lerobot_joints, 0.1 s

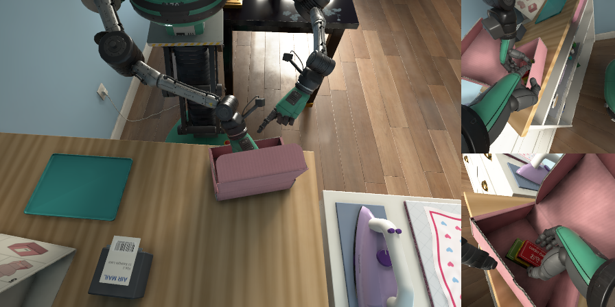R joints 72 -12 -90 54 43 -52 46, 515 229 851, 0 0 -100, 84 54 0, 57, tips 15 10 124, 21 82 126, 4 83 125, -13 83 122, -28 85 110. L joints -26 54 23 119 82 -64 -42, 362 338 877, 1 -2 -100, -68 74 -2, 0, tips 32 -83 88, 27 -144 97, 5 -40 64, -10 -37 59, -21 -38 54. Torso joints 293. Base. Camera 849 172 1551, -47 -1 -88, 1 100 -2
{"right_j1.pos": 71.7, "right_j2.pos": -12.2, "right_j3.pos": -89.9, "right_j4.pos": 54.4, "right_j5.pos": 43.0, "right_j6.pos": -52.4, "right_j7.pos": 46.0, "right_grip.pos": 59, "right_thumb_x.pos": 15.4, "right_thumb_y.pos": 10.4, "right_thumb_z.pos": 124.5, "right_index_x.pos": 21.4, "right_index_y.pos": 82.2, "right_index_z.pos": 125.6, "right_middle_x.pos": 4.0, "right_middle_y.pos": 82.6, "right_middle_z.pos": 125.3, "right_ring_x.pos": -12.8, "right_ring_y.pos": 82.7, "right_ring_z.pos": 122.1, "right_little_x.pos": -27.5, "right_little_y.pos": 84.8, "right_little_z.pos": 109.5, "left_j1.pos": -26.2, "left_j2.pos": 53.9, "left_j3.pos": 23.4, "left_j4.pos": 118.6, "left_j5.pos": 82.2, "left_j6.pos": -64.4, "left_j7.pos": -41.6, "left_grip.pos": 0, "left_thumb_x.pos": 31.6, "left_thumb_y.pos": -83.0, "left_thumb_z.pos": 87.8, "left_index_x.pos": 27.0, "left_index_y.pos": -143.6, "left_index_z.pos": 96.7, "left_middle_x.pos": 5.5, "left_middle_y.pos": -40.2, "left_middle_z.pos": 63.7, "left_ring_x.pos": -10.2, "left_ring_y.pos": -37.1, "left_ring_z.pos": 58.9, "left_little_x.pos": -21.2, "left_little_y.pos": -37.7, "left_little_z.pos": 54.3, "t1.pos": 293.1, "forward.pos": 0.0, "left.pos": 0.0, "turn_left.pos": 0.0}

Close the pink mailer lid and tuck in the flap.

{"right_j1.pos": 72.3, "right_j2.pos": -11.6, "right_j3.pos": -89.5, "right_j4.pos": 55.8, "right_j5.pos": 43.2, "right_j6.pos": -53.4, "right_j7.pos": 46.3, "right_grip.pos": 59, "right_thumb_x.pos": 15.6, "right_thumb_y.pos": 10.1, "right_thumb_z.pos": 124.5, "right_index_x.pos": 21.4, "right_index_y.pos": 82.4, "right_index_z.pos": 125.6, "right_middle_x.pos": 4.3, "right_middle_y.pos": 82.9, "right_middle_z.pos": 125.4, "right_ring_x.pos": -12.7, "right_ring_y.pos": 82.9, "right_ring_z.pos": 122.1, "right_little_x.pos": -27.6, "right_little_y.pos": 85.0, "right_little_z.pos": 109.6, "left_j1.pos": -26.2, "left_j2.pos": 53.9, "left_j3.pos": 23.4, "left_j4.pos": 118.6, "left_j5.pos": 82.2, "left_j6.pos": -64.4, "left_j7.pos": -41.6, "left_grip.pos": 0, "left_thumb_x.pos": 31.6, "left_thumb_y.pos": -83.0, "left_thumb_z.pos": 87.9, "left_index_x.pos": 27.1, "left_index_y.pos": -143.6, "left_index_z.pos": 96.7, "left_middle_x.pos": 5.5, "left_middle_y.pos": -40.5, "left_middle_z.pos": 63.8, "left_ring_x.pos": -10.8, "left_ring_y.pos": -36.4, "left_ring_z.pos": 59.1, "left_little_x.pos": -20.9, "left_little_y.pos": -37.8, "left_little_z.pos": 54.3, "t1.pos": 293.1, "forward.pos": 0.0, "left.pos": 0.0, "turn_left.pos": 0.0}
